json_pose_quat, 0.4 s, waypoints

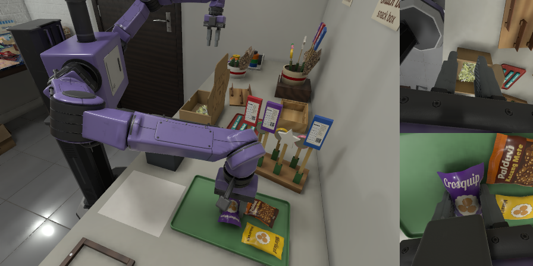R 533 -543 27, 0 0 -100, 94 -34 0, 40. L 553 221 260, -8 -17 -98, 92 -40 0, 28. Base. Camera 417 -868 523, 6 80 -60, 100 -6 2
{"right": {"position": [0.533, -0.543, 0.027], "rotation": [0.003, 0.819, 0.573, -0.001], "gripper": 0.040}, "left": {"position": [0.553, 0.221, 0.260], "rotation": [0.051, 0.832, 0.547, -0.080], "gripper": 0.028}, "base": [0.000, 0.000, 0.000]}

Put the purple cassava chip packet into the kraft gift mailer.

{"right": {"position": [0.516, -0.492, 0.107], "rotation": [0.004, 0.877, 0.481, 0.011]}, "left": {"position": [0.553, 0.221, 0.261], "rotation": [0.049, 0.835, 0.543, -0.080]}, "base": [-0.001, 0.000, 0.000]}
